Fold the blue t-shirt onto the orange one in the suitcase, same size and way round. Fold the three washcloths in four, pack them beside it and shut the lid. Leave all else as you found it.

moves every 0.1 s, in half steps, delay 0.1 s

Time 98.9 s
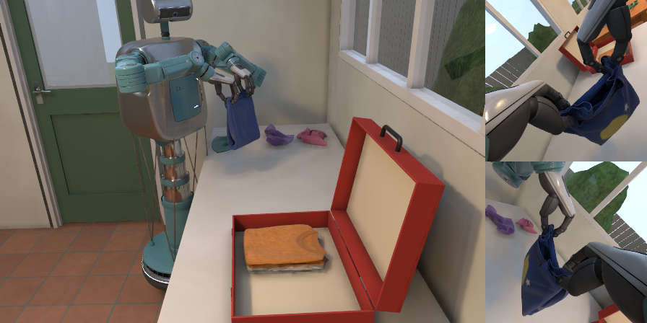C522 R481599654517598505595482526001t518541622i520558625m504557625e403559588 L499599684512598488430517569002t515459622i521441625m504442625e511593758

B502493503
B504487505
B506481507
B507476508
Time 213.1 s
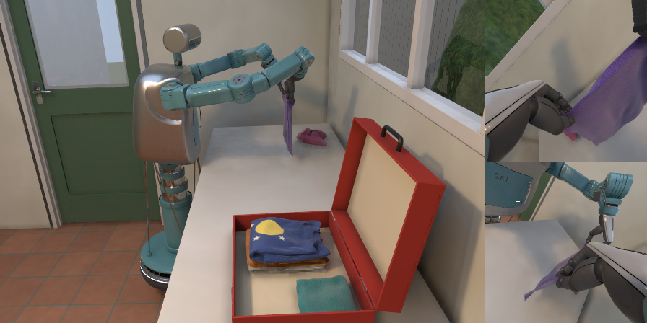C522 R547607685500600500474500597000t515539626i523549625m505551626e495583641 L547611740500600500400500500003t515459622i521442625m505441625e488577803

hold
hold
hold
hold
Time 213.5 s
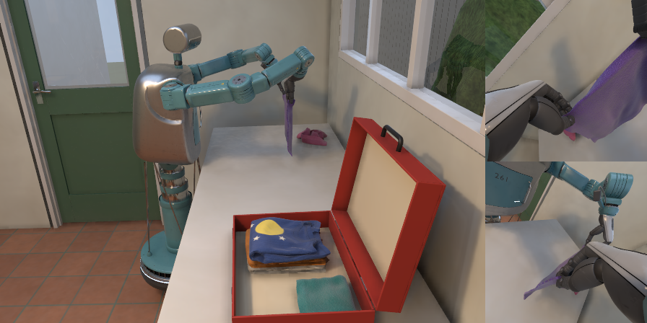C522 R547607685500600500474500597000t515539626i523549625m505551626e495583640 L547611739500600500400500500003t515459622i521442625m505441625e488577803

hold
hold
hold
hold
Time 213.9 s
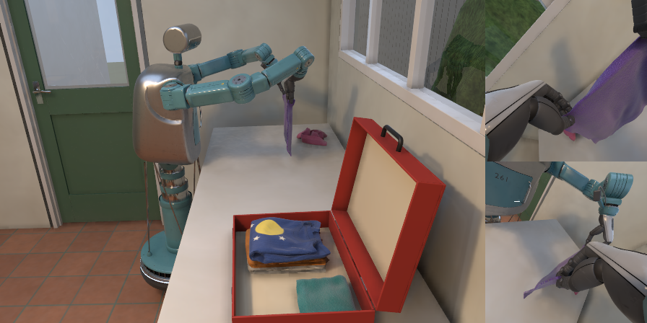C522 R547607685500600500474500597000t515539626i523549625m505551626e495583640 L547611739500600500400500500003t515459622i521442625m505441625e488577803

hold
hold
hold
hold
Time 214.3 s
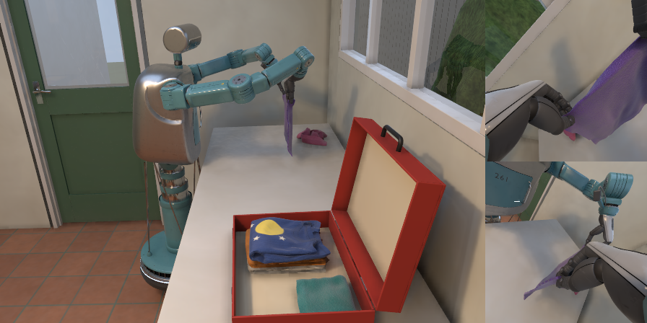C522 R547607685500600500474500597000t515539626i523549625m505551626e495583640 L547611739500600500400500500003t515459622i521442625m505441625e488577803

hold
hold
hold
hold
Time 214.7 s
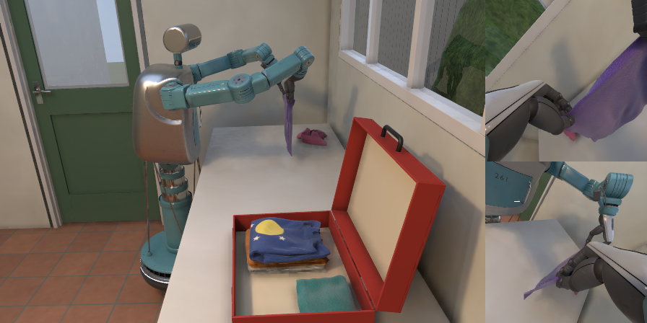C522 R547607685500600500474500597000t515539626i523549625m505551626e495583640 L547611739500600500400500500003t515459622i521442625m505441625e488577803

hold
hold
hold
hold
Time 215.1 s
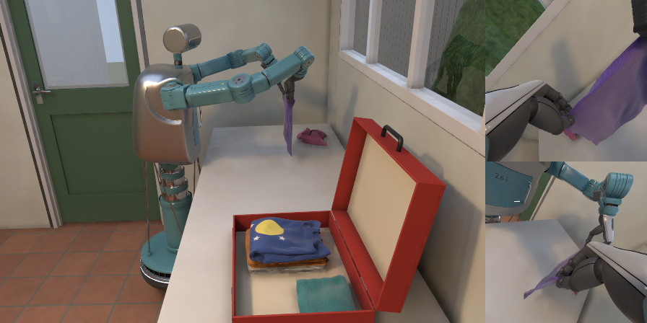C522 R547607685500600500474500597000t515539626i523549625m505551626e495583640 L547611739500600500400500500003t515459622i521442625m505441625e488577803

hold
hold
hold
hold
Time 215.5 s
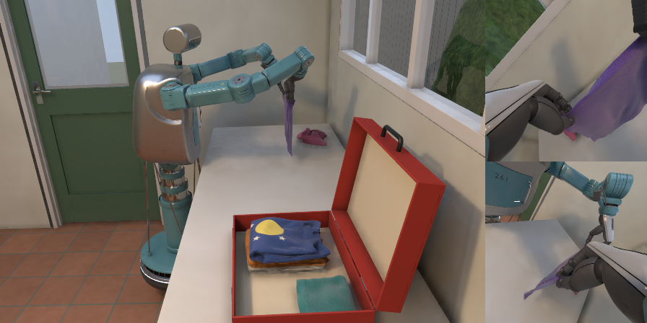C522 R547607685500600500474500597000t515539626i523549625m505551626e495583640 L547611739500600500400500500003t515459622i521442625m505441625e488577803

hold
hold
hold
hold
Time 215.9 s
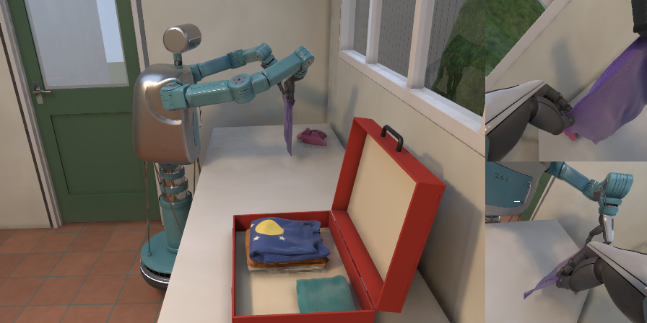C522 R547607685500600500474500597000t515539626i523549625m505551626e495583640 L547611739500600500400500500003t515459622i521442625m505441625e488577803

hold
R498512501 L498512504
R496524501 L495526507
R492532499 L491534508e497512515
R489534499500500500500 L489534509e496508517
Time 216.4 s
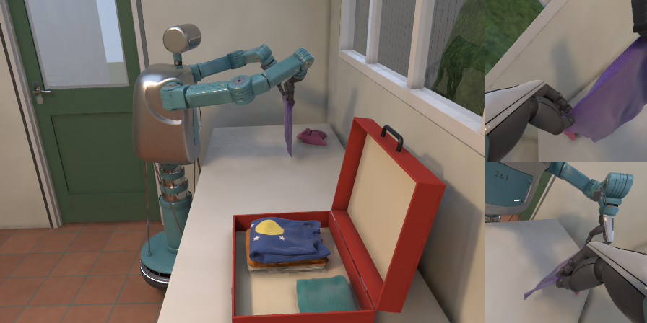C522 R547610685500600500474500597000t515539626i523549625m504552626e495586638 L546614740500600500400500500003t515459622i521442625m505441625e488579805

R485536497 L487534506
R482536494e490522467 L483536504
R478536493e486522462 L477536504
R474536494e486522462 L474536504
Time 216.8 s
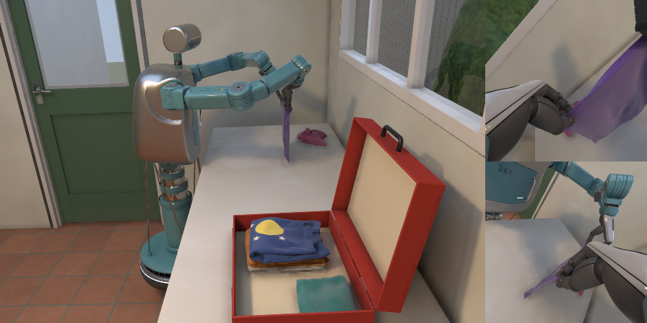C522 R544617685500600500473500596000t515539626i523549625m504552626e494590634 L544620741500600500400500500003t515459622i521442625m505441625e487581807

R468538496 L469538503
R465538496 L464538504
R463538497 L463536503
R462536498 L461538504
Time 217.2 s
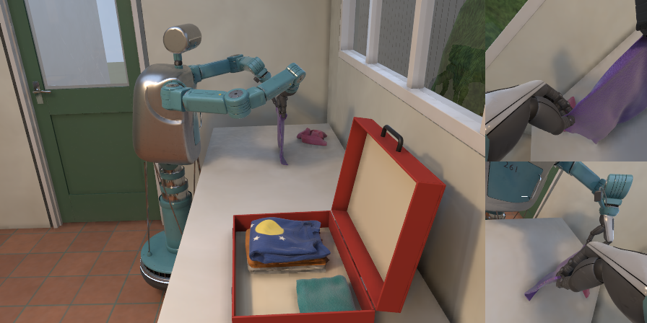C522 R538624684500600500473500596000t515539626i523549625m504553626e490595626 L537627741501600500400501500003t515459622i521442625m505441625e487584810

R459536498 L461538504
R459538498 L459538504
R458536497 L457538502
R456536498 L457538502
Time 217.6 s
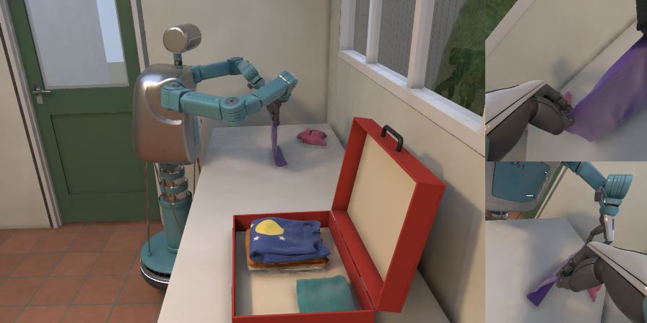C522 R529632684500600500474500596000t515539626i523549625m504553626e485601618 L528636741501600500400501500003t515459622i521442625m505441625e486589813

R453536498 L456536504
R453536498 L456536504e497512508
R456534498 L454536502
R456534498 L454536502
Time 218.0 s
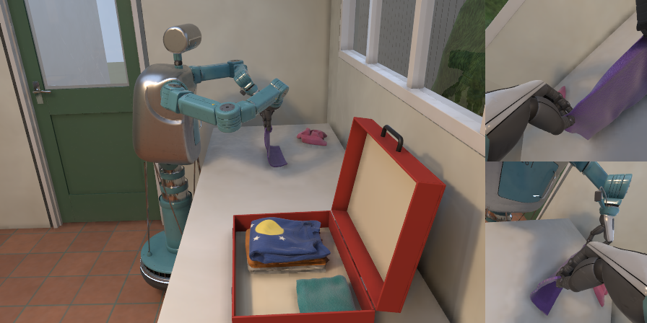C522 R521639684500600500474500596000t515539625i523549625m504553626e481604613 L520642741501600500400501500003t515459622i521442625m505441625e486592814

R456534498 L456534504
R456534498e474508475 L457534505
R456532498e475504477 L459534504
R458532497 L460532503
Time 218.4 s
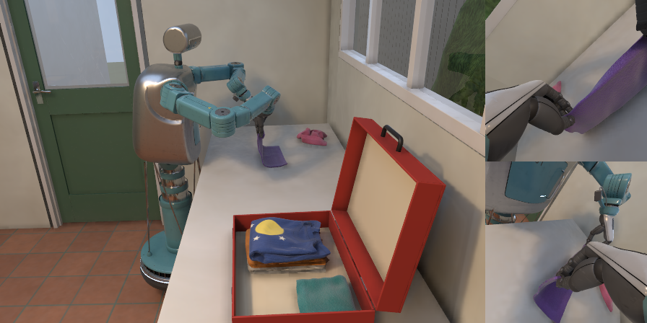C522 R511646684501600500474500596000t515539626i523549625m504553627e475607607 L510650741501600500400501500003t515459622i521442625m505441625e485596814

R460532500 L460532503
R462530498 L462530501
R463528497 L463530503
R466526497 L466528503
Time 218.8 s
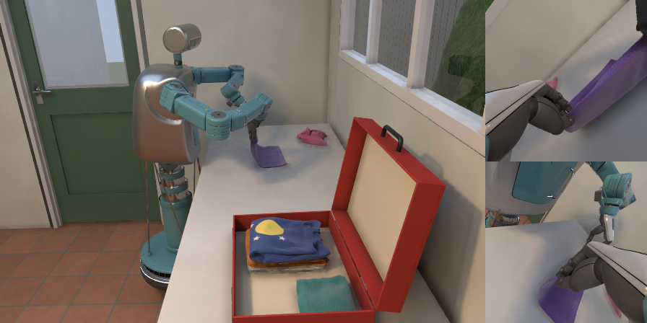C522 R503652684500600500474500596000t515539625i523549625m504553627e471609604 L503656741501600500400501500003t515459622i521442625m505441625e485601813

R467524499 L469526503e500514497
R469522498 L470524502e502512496
R470522499 L471522503
R476518500 L476518502
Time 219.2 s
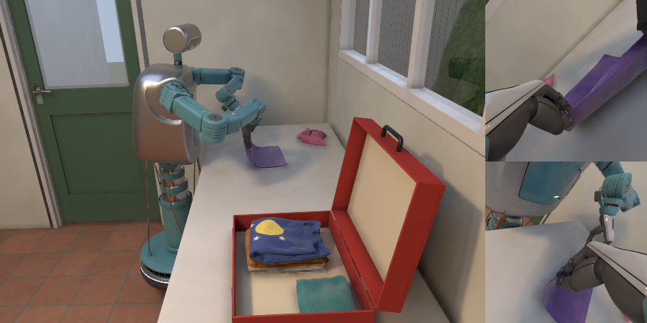C522 R497657684500600500474500596000t515539625i523549625m504553627e467611602 L497661741501600500400501500003t515459622i521442625m505441625e486604812

R493508498 L494510502
R512500498 L513500502
R523496499 L524496503
R528494499 L529496504
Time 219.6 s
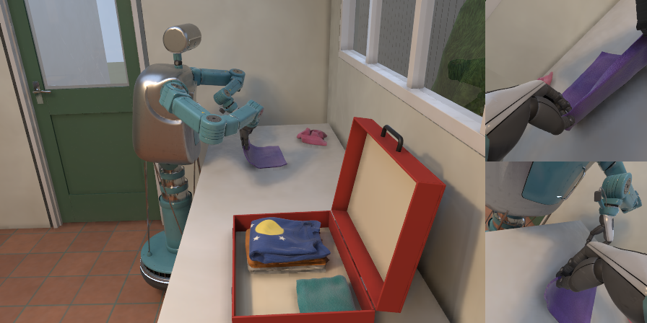C522 R497659684500600500474500596000t515539625i523549625m504553627e468611603 L497662740500600500400500500003t515459622i521442625m505441625e485605812

R533494498 L532496504
R536498499 L535498504
R536502499 L537502503e500490506
R534504500 L537506503
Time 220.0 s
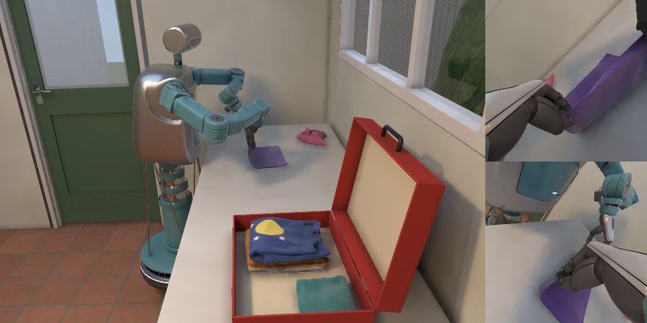C522 R504658684500600500473500596000t515539625i523549625m504553627e471612606 L504661741500600500400500500003t515459622i521442625m505441625e485603813

R533508498 L534510503
R531510500 L529510504
R527512498e512498511 L527512504
R521510497 L522512505
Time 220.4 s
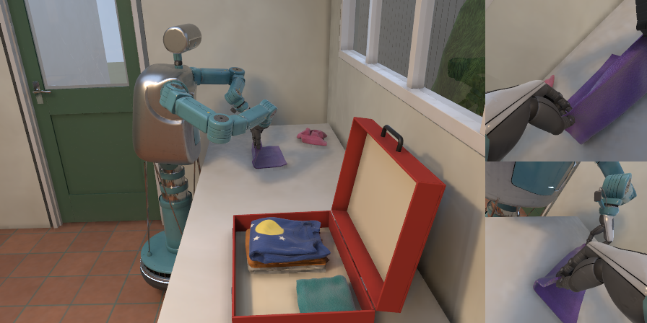C522 R511660684500600500473500596000t515539625i523549625m504553627e475613609 L510663741500600500400500500003t515459622i521442625m505441625e485603813

R513506500 L514510504
hold
R499502498
hold
